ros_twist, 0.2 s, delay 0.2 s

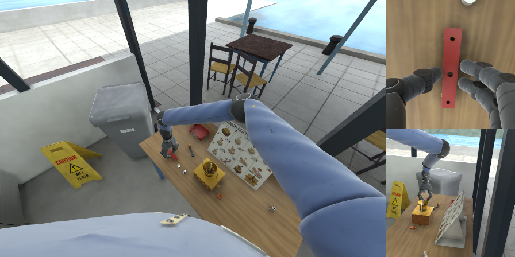R 579 331 34, 0 1 -100, -87 48 1, 26, tips 0 -25 176, 15 24 178, -15 24 178. Camera 131 22 947, 61 18 -77, 29 -96 0

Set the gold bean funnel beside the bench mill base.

twist: {linear: {x: -0.001, y: -0.002, z: 0.093}, angular: {x: 0.00, y: 0.00, z: 0.00}}
gripper: {position: 0.029}
thumb: {thumb_x: 0.000, thumb_y: 0.000, thumb_z: 0.000}
index: {index_x: 0.000, index_y: 0.000, index_z: 0.000}
middle: {middle_x: 0.000, middle_y: 0.006, middle_z: 0.000}
